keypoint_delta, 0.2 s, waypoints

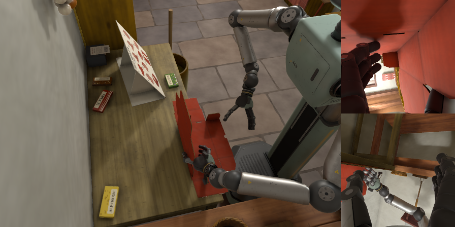R 364 1121 801, -30 51 -81, 95 25 -19, 126, tips 0 -74 145, 23 74 146, 0 74 146, -23 74 146. L 113 1078 596, -35 54 77, -94 -19 -29, 63, tips 0 41 145, 23 -40 147, 0 -40 146, -23 -40 146. Base. Camera 1961, 1 79 61, 100 -1 0

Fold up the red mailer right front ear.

R493531507500499500501499500t500499500i500500501m500500500r500500500 L505516502505503501497501497t500497500i500483501m500500500r500500500 B500500500
